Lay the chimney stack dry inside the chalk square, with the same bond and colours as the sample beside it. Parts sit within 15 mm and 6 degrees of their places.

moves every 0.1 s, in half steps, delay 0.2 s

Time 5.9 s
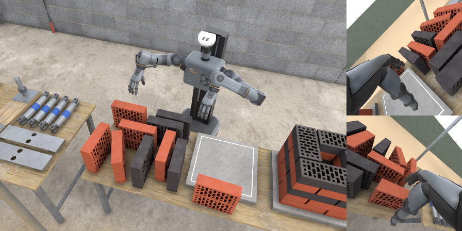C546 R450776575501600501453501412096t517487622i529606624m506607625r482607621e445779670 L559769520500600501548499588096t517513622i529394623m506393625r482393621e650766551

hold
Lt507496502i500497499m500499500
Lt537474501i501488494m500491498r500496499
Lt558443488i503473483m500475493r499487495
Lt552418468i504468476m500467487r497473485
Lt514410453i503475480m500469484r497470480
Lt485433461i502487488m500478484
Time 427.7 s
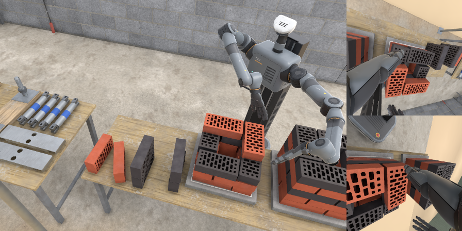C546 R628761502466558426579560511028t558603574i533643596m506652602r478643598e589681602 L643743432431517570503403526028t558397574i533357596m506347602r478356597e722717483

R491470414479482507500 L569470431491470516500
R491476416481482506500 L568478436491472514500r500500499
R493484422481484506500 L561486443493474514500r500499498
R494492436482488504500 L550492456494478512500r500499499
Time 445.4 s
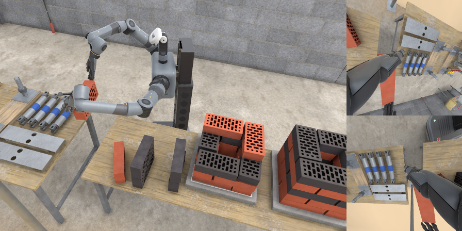C546 R358739567418529451525596514028t558603574i533643596m506653602r478644598e427707664 L358735505435511575505402518028t558397574i533357596m506347601r477348586e468744495

L511474530 B470499547
R524474472 L518474527 B462498558
R525474474r503474520 L517474529 B456497566
R520474479r503474520 B453497571
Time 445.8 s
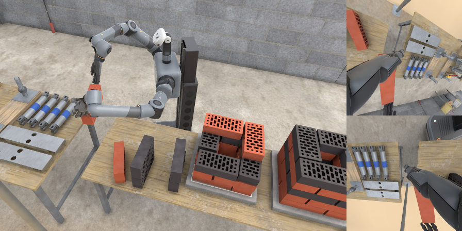C546 R381739548426529439523596518028t558603574i533643596m506653602r478644597e434708656 L390735487425510565503402519028t558397574i533357596m506347601r477349587e496744493

R513478483 L498476537527492500500 B452497570
B454497566
B457497561
B464498551
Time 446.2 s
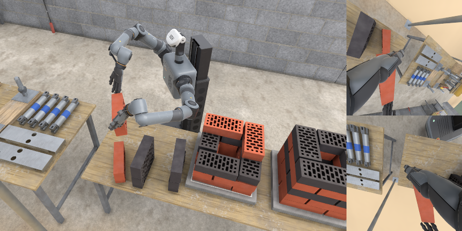C546 R416739529439529427519596522028t558603574i533643596m506653602r478644597e448708643 L436734470413509549500402519028t558397574i533357596m506347601r477349587e544744498

L483480535 B472499539
R505482487 B482499524
L471484535 B492499510
R501484485 L471482533
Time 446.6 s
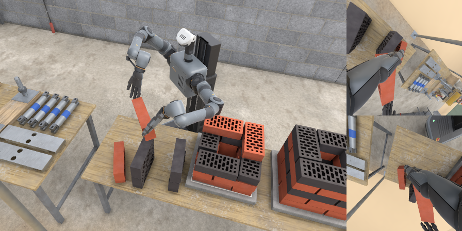C546 R443738521449529419516596524028t558603574i533643596m506653602r478645597e458707637 L470734465408510537497402518028t558397574i533357596m506347601r477349587e572744506

hold
hold
hold
hold
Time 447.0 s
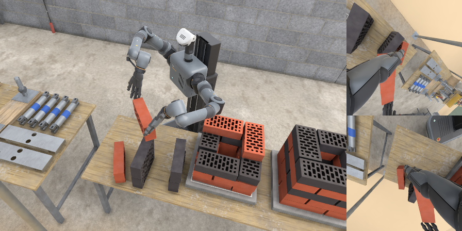C546 R439739521448529419516596524028t558603574i533643596m506653602r478644597e458707638 L467735466408510538497402518028t558397574i533357596m506347601r477349587e572744506

hold
Rr503473521
hold
hold
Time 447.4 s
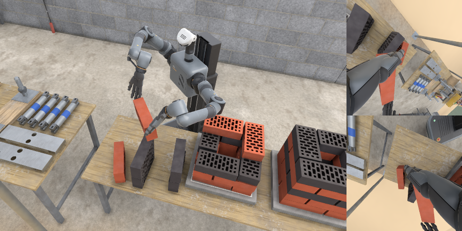C546 R441739521449529419516596524028t558603574i533643596m506653602r478645597e458707638 L468734465408510538497402518028t558397574i533357596m506347601r477349587e572744506

L485480532
hold
hold
hold
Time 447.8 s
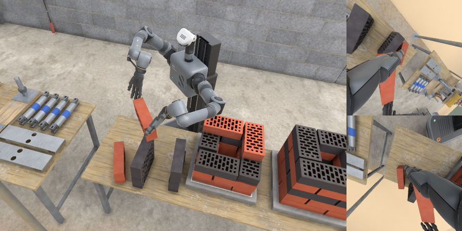C546 R441739521449529419516596524028t558603574i533643596m506653602r478645597e458707638 L468734465408510537497402518028t558397574i533357596m506347601r477349587e572744506

B499500501
Rr503472521 B494500509
B484500523
L495476532 B473499538
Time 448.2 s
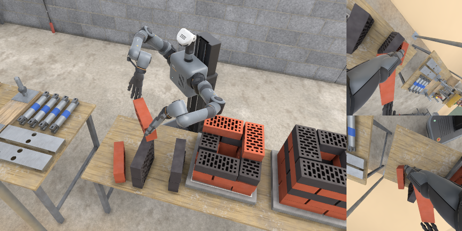C546 R442739521450529419516596524028t558603574i533643596m506653602r478644597e459707638 L470735465408510537496402518028t558397574i533357596m506347601r477349587e574744507

R533474484 B464499549
B457498557
R529472493 L494472538 B452498564
Rr503473521 B450497568
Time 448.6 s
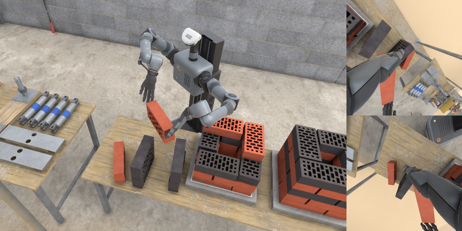C546 R479739514465529411511596527028t558603574i533643596m506653602r478644597e471707633 L516735464402509520494402518028t558397574i533357596m506347601r477349587e606744521

R516482488 B452497566
B456498562
B462498553
R512478491 B469499543
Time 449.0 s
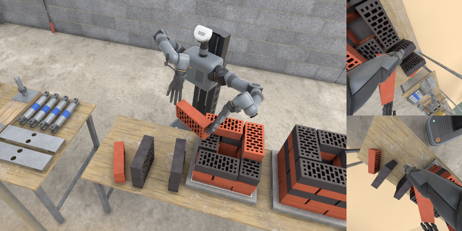C546 R517739514481529406506596529028t558603574i533643596m506653602r478645596e490708629 L562734472400509502491402516028t558397574i533357596m506347601r477349587e644744548

R510480492 B478499530
L461480519 B489500514
R508484488 L458484515
Rr503471523
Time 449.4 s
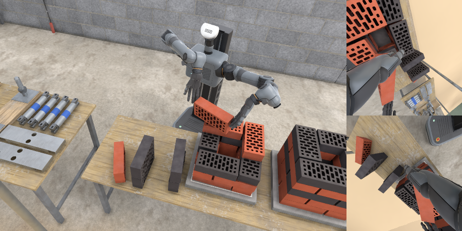C546 R537738519491529405503596528028t558603574i533643596m506653602r478645596e499707630 L587734481401510492489402515028t558397574i533357596m506347601r477349587e660744564

Rr503470523
hold
hold
hold
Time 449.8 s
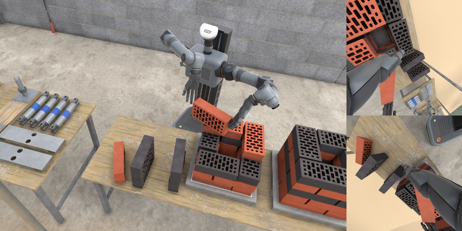C546 R534739518490529405503596528028t558603574i533643596m506653602r478645596e498707630 L584735480401510493489402515028t558397574i533357596m506347601r477349587e659744563

hold
hold
hold
hold
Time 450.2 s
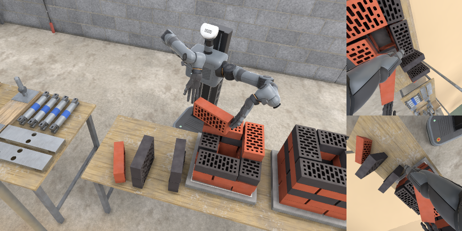C546 R535739518491529405503596529028t558603574i533643596m506653602r478645596e499707630 L585735480401510492489402515028t558397574i533357596m506347601r477349587e660744563

hold
L472478523
hold
hold
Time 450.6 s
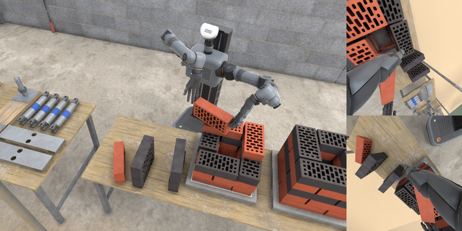C546 R535739518491529405503596528028t558603574i533643596m506653602r478645596e499707630 L585734480401510492489402515028t558397574i533357596m506347601r477349587e660744563

Rr503471522 B504500503
B513500511
B525501523
B537501534
R523486483 L476486510 B547502542
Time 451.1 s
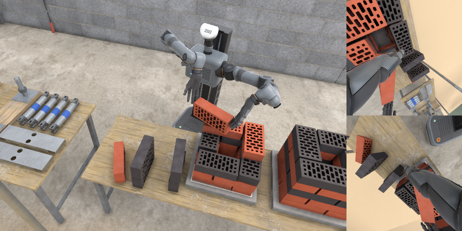C546 R536738515492528404503596528028t558603574i533643596m506653602r478645596e497707623 L586734478401510491489402515028t558397574i533357596m506347601r477349587e660744561

B554503548
B559503553
R525480494 B563503554
B565504554
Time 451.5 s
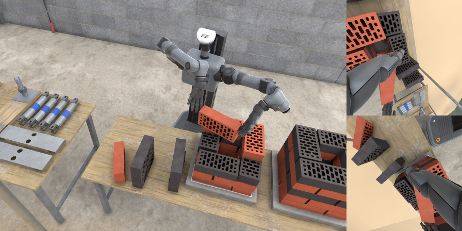C546 R546739491505529404499596529028t558603574i533643596m506653602r478645597e493707591 L601734461403509477487402513028t558397574i533357596m506347601r477349587e663744553

B564504555
B560503550
B554503544
B546502538
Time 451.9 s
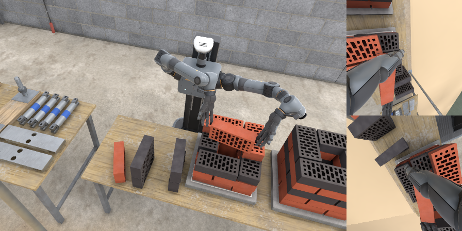C546 R563739462521529407494596529028t558603574i533643596m506653602r478645597e493708553 L621735442408510462485402511028t558397574i533357596m506347601r477349587e667744544

R520476506 B537502531
Rr503472521 B526501520
L462476515 B514501511
R518476508 L460476513
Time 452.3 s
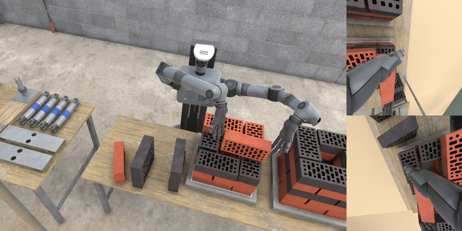C546 R577739443532529410491596528028t558603574i533643596m506653602r478644597e497708530 L638735431413510451484402509028t558397574i533357596m506347601r477349587e671744538

hold
hold
hold
hold
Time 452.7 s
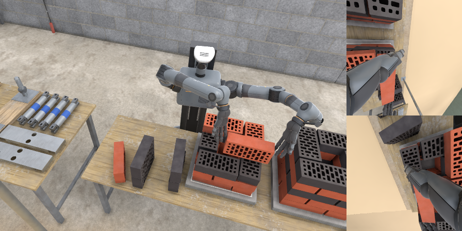C546 R577738444532529410491596527028t558603574i533643596m506653602r478644597e496707529 L638734431413510451483402509028t558397574i533357596m506347601r477349587e671744537

hold
hold
hold
hold
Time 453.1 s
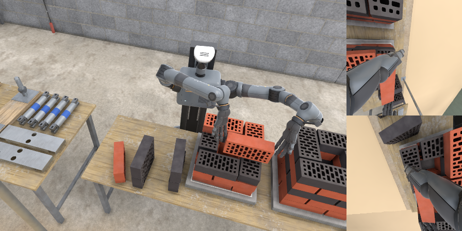C546 R577739443532529410491596527028t558603574i533643596m506653602r478644597e496707529 L638735430414510451484402509028t558397574i533357596m506347601r477349587e671744537

hold
B500500500
hold
Rr503471522
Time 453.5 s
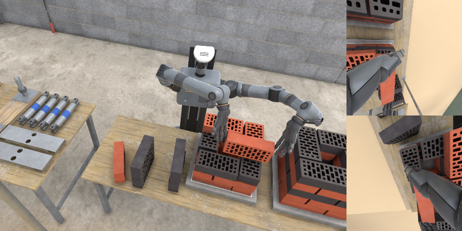C546 R577739443532529410491596527028t558603574i533643596m506653602r478644597e496707529 L638735431414510451484402509028t558397574i533357596m506347601r477349587e671744538

hold
hold
hold
hold
